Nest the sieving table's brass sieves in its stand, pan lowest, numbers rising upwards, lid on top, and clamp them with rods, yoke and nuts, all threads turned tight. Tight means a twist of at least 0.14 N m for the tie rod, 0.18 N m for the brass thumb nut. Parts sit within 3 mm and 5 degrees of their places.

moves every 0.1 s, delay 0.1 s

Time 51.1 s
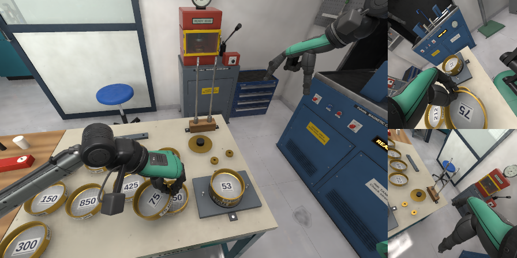C542 R569551362500600500434500576096t515488623i524605624m506606625r490540566l479539560e614551282 L490599303500600500406500465000t515460624i524448625m507448625r490458556l478459551e398574252

L521494518500480500500
L521493518501481500500
L520494518501481500500
L520494517500481500500
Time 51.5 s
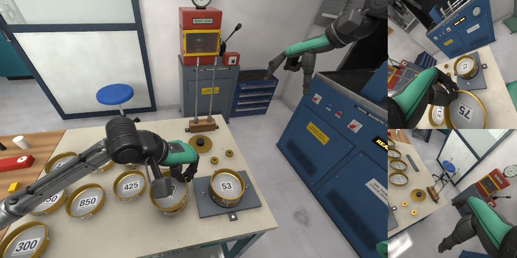C542 R569551361500600500434500576096t515488623i524605624m506606625r490540566l479539560e614551282 L499597311500600500420500440000t515460624i524448625m507448625r490458556l478459551e407576260

L520494517500482500500
L518494514500484500500
L514495512500486500500
L509497508500490500500
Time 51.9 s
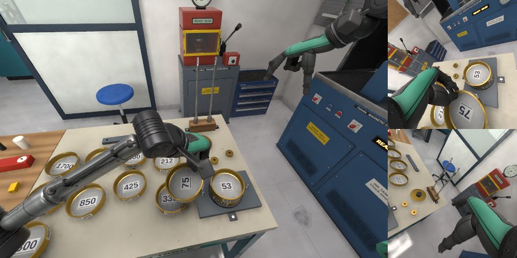C542 R569551361500600500434500576096t515488623i524605624m506606625r490540566l479539560e614551282 L507595318500600500438500422000t515460624i524448625m507448625r490458556l478459551e417578267

L506498505500495500500
hold
hold
L500499499501500500500
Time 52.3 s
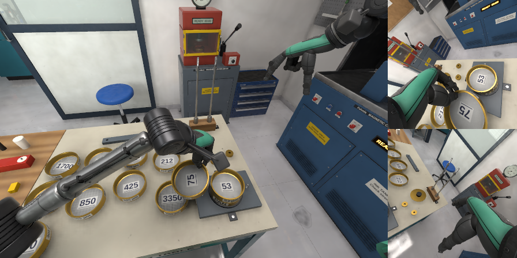C542 R569551362500600500434500576096t515488623i524605624m506606625r490540566l479539560e614551282 L509594320500600500443500418000t515460624i524448625m507448625r490458556l478459551e422578270

hold
hold
hold
L504500501
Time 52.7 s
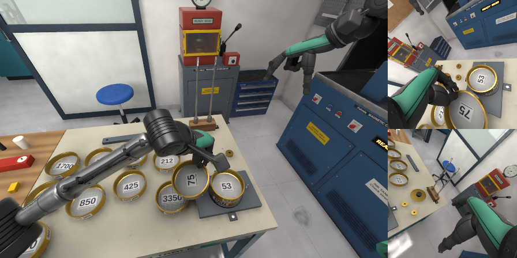C542 R569551362500600500434500576096t515488623i524605624m506606625r490540566l479539560e614551282 L509594320500600501443501418000t515460624i524448625m507448625r490458556l478459551e422578270

L511500502
L521499504
L530500506
L541500507499500500500
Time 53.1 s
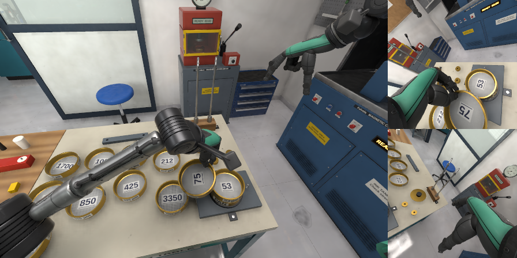C542 R569551362500600500434500576096t515488623i524605624m506606625r490540566l479539560e614551282 L515594321500600501443501418000t515460624i524448625m507448625r490458556l478459551e426578272

L546500508
L544500508
L535502507
L521505504
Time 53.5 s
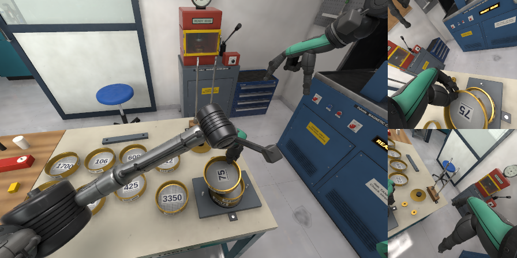C542 R569551361500600500434500576096t515488623i524605624m506606625r490540566l479539560e614551282 L533595325500600500443500418000t515460624i524448625m507448625r490458556l478459551e442576277

L509507501
L502505500
hold
hold
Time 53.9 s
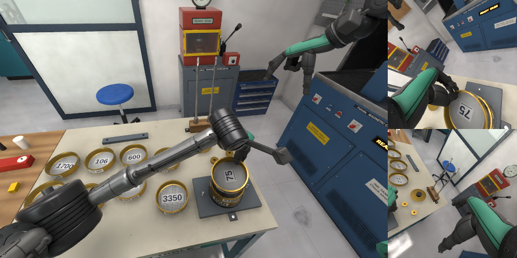C542 R569551362500600500434500576096t515488623i524605624m506606625r490540566l479539560e614551282 L537597326500600500443500418000t515460624i524448625m507448625r490458556l478459551e447575278

hold
hold
L500502499
L500505498
L500507498
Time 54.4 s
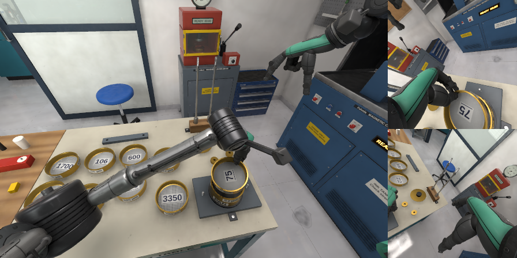C542 R569551362500600500434500576096t515488623i524605624m506606625r490540566l479539560e614551282 L537598325500600500443501418000t515460624i524448625m507448625r490458556l478459551e447576278

L500507498
L500508499
L500509499
L499510499e497501499
